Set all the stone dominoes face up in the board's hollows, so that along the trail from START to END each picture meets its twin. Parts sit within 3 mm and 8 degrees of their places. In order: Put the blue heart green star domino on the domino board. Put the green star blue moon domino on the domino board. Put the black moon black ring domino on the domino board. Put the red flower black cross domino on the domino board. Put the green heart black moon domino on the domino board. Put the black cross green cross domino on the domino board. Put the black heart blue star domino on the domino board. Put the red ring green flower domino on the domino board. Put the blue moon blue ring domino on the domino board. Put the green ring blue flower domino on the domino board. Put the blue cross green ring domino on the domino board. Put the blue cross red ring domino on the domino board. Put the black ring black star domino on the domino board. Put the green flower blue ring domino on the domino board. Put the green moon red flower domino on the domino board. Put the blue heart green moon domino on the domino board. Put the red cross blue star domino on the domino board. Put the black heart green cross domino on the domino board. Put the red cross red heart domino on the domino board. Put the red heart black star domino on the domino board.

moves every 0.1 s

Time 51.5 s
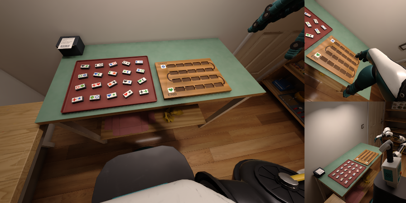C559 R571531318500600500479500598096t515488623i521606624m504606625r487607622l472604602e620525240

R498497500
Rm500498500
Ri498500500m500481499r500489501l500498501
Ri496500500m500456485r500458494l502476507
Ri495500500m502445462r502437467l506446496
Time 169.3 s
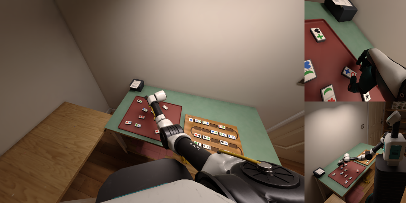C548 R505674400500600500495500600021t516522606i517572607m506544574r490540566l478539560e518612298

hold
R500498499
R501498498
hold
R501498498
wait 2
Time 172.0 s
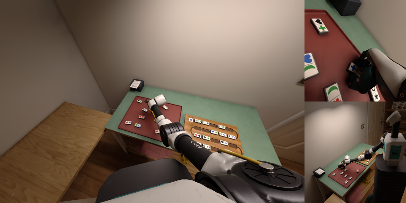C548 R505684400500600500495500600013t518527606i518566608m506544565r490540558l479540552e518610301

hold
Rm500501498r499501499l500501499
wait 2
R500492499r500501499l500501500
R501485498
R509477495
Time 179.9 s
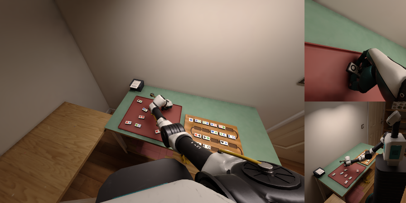C548 R526684393500600500573500568014t517526607i517566608m506543574r490540565l479539559e519611300

Rt501503498i501496498m500500498r500501498l500500498
Rt501506498i501495498m500500497r500500497
Rm500500497r500500497l501500497
Rt500506499i501494499m500500497r500500497
Rm500500497r500500497l501501498
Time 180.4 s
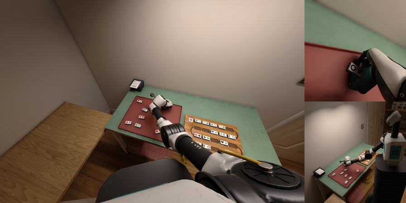C548 R526684393500600500573500568013t518527606i518566607m507543571r490540562l479539557e519612300

R499495499i501493498m500500497r500500497l500500498
R499489499m500500497r500500497l500500498
R501482498500499500500
R505477494500496500500m500500497r500501498l500501498
R512475488500492500500
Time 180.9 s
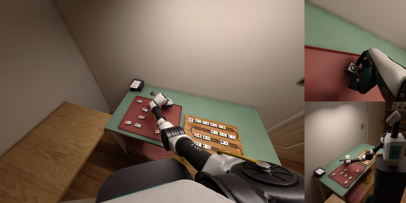C548 R526678392500600500571500570013t517527607i518565608m507543566r490540558l479540553e520615296

R518474482500488500500
R523476477500484500500m500501498r499501499l500501498
R532483470500478500500
R539490464500474500500
R543495460500471500500m500501500r500501499
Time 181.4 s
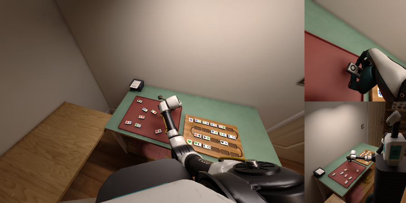C548 R541669379500600500545500589013t517527607i518565608m507544563r490542557l478541551e534628277

R542498460500470500500
R540502461500472499500
R535503466500475500500
R526503474500481500500
R517502484500488501500
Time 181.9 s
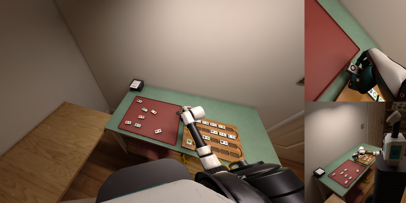C548 R559670362501600500501500600013t517527607i518565608m507545563r490542556l478542551e565629258

R508501492500494500500
hold
R499499500
hold
hold
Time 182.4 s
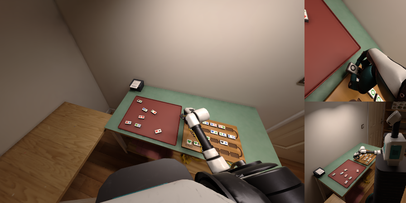C548 R561671360501600500496500600013t517527607i518565608m507545563r490542556l478542551e570627256

hold
hold
R500499500
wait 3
B498500495
B491500483
B482500466
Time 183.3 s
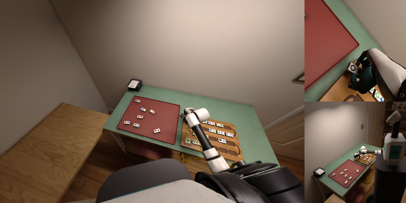C549 R562672359501600500496500600013t517527607i518565608m507545563r490542556l478542551e570627256

B473501451
B467501440
B464501434
B464501432
B467502439
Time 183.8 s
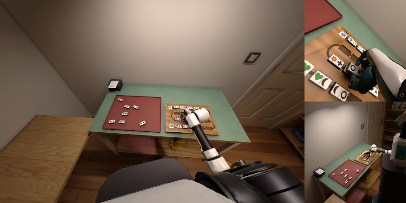C548 R561671360500600500496500600013t517527607i518565608m507545563r490542556l478542551e569627260

B472501449
B481501465
R498500503 B491500482
R499501504499500500500
R499500504
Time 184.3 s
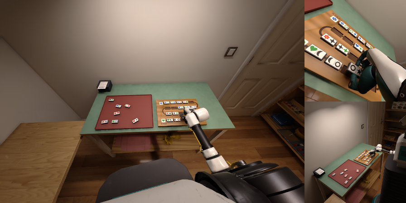C548 R562671361500600500496500600013t517527607i518565608m507545563r490542556l478542551e570627257

hold
hold
hold
hold
hold
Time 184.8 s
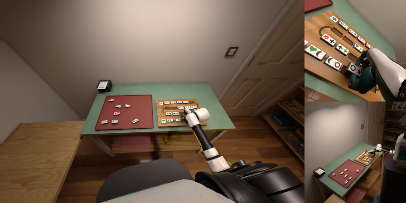C548 R562671360500600500496500600013t517527607i518565608m507545563r490542556l478542551e570627257

hold
R498507500500500501500
R497515500
R497517499500499501500
R498513500
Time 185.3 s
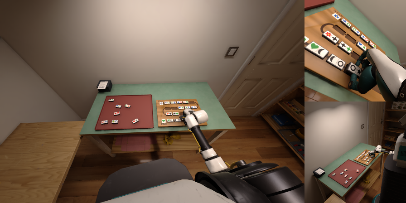C548 R561677360499600500495500600013t517527607i518565608m507545563r490542556l478542551e569628256

R499509500
R499506500
R499505500
R499504500
R499502500
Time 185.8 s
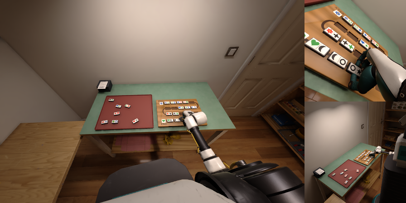C548 R561680360499600500495500600013t517527607i518565608m507545563r490542556l478542551e567628256

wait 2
Rt500503499i501497499
R499500499t500501500i500499500
R499499499t500498500i500502500
R499497500t499496501i499503500
R499493500
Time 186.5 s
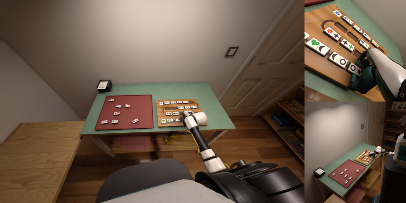C548 R561680360499600500495500600016t517525607i517567608m507545563r490542556l478542551e567628256

R498487501500501500500t500499500i500501500
R494481504500504500500t500499499i500503500m500499505r500500503l500499504
R488478510500509500500m500498507r500499504l500499503
R478482519500516500500m500498508r500498507l501498505
R470488526500522499500m500500506l500500503
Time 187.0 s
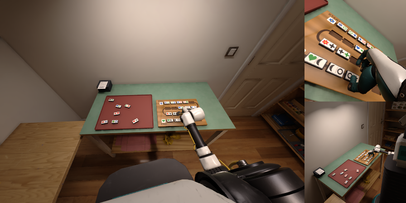C548 R556672364498600500508500600020t517522607i517571608m507543570r490541561l478540554e560630260

R463496531499527499500r500499505l500500503
R461501534499529499500m500501502r500500502l500500502
R462504533500528499500r500500502
R466506528500525498500l500500501
R475505520500518499500l501500501
